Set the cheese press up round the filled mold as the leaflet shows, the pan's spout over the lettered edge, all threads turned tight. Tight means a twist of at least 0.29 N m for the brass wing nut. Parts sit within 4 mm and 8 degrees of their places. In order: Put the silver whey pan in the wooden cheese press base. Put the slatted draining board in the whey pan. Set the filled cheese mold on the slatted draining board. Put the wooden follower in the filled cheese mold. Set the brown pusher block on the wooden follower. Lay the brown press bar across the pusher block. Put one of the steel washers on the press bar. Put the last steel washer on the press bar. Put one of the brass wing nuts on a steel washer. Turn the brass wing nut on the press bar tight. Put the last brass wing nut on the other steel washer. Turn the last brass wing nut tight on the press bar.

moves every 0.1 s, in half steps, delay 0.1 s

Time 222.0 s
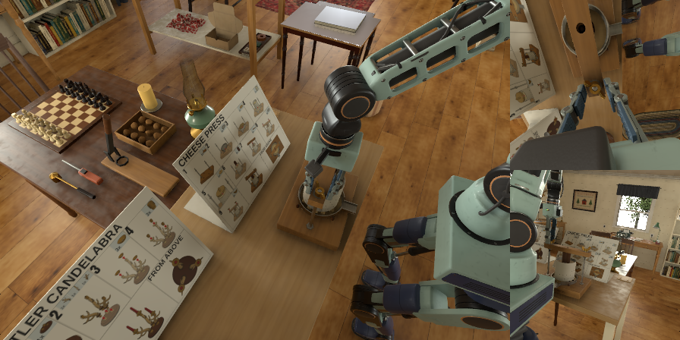C554 R537647343500600500593500464044e615538350

hold
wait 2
R500478500
R502452499500500500512
R504430488
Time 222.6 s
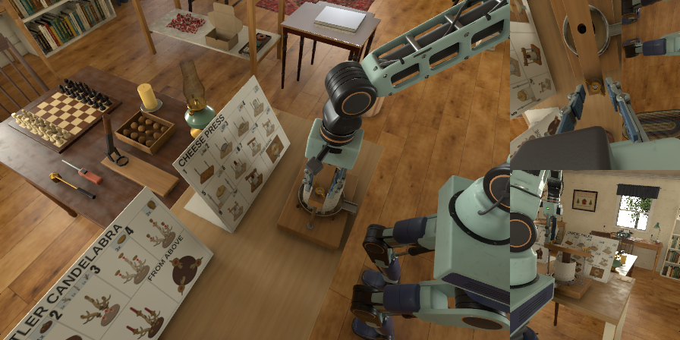C554 R537641343500600500593500464045e618537348

R509420476500500500534
R513422464
R516432457
R511462472
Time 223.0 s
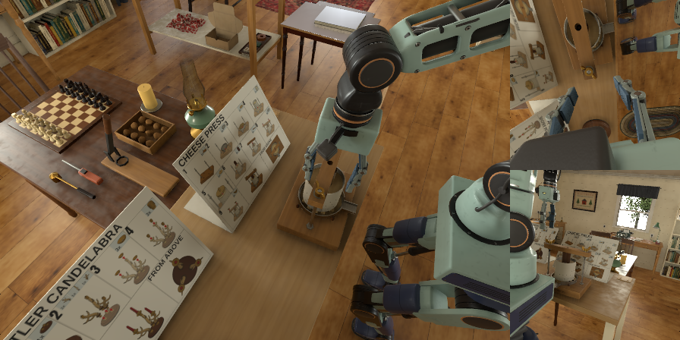C554 R539625336499600500593501464079e625534332

R503488489
hold
hold
R502500499
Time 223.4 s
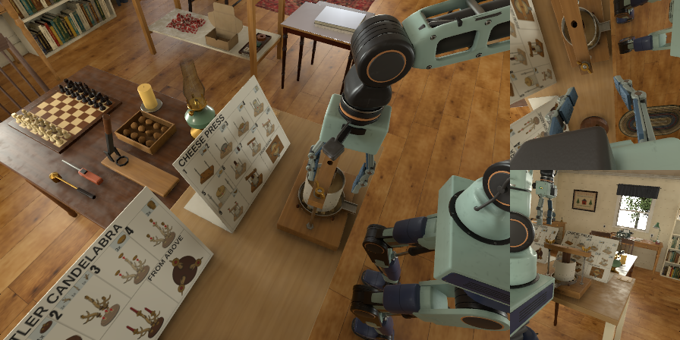C554 R539623335500600500593500464079e625534330

Re499500514
R501500502500500500512e500500526
R503488493500500500500e505500535
R507472481e510502539
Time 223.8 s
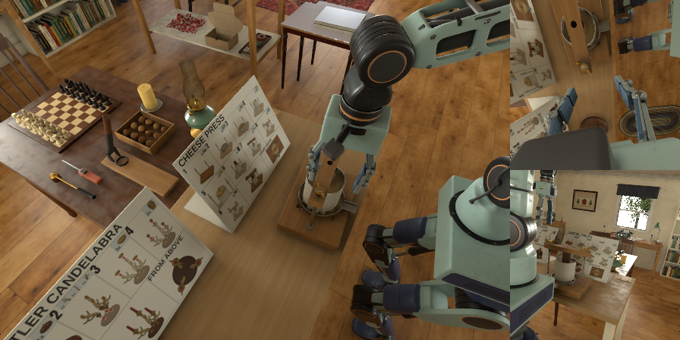C554 R540622334500600500593500464088e626534335

R507474481e507502531
Re501500513
R501500497
hold
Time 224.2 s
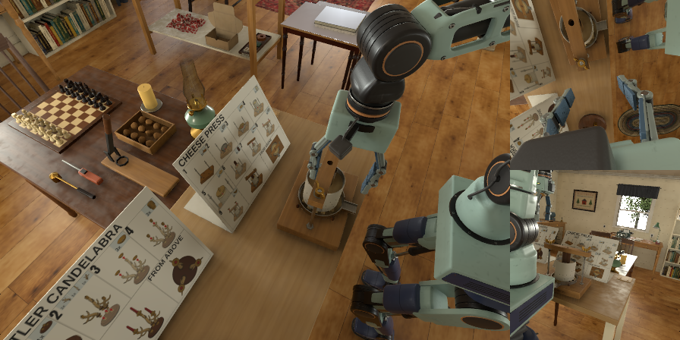C554 R540619332500600500593500464091e627534339

hold
hold
hold
hold
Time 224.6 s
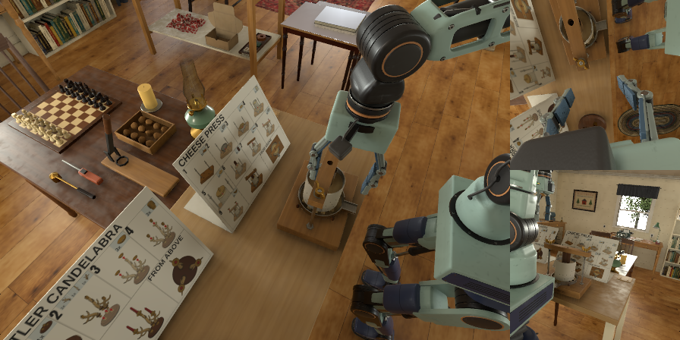C554 R540619332500600500593500464091e627534339

hold
hold
hold
hold
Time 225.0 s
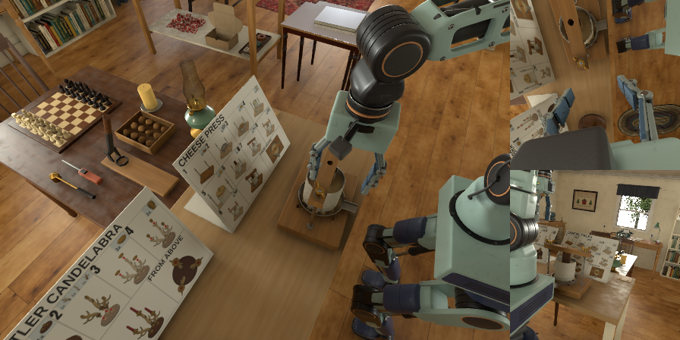C554 R540619332500600500593500464091e627534339

done
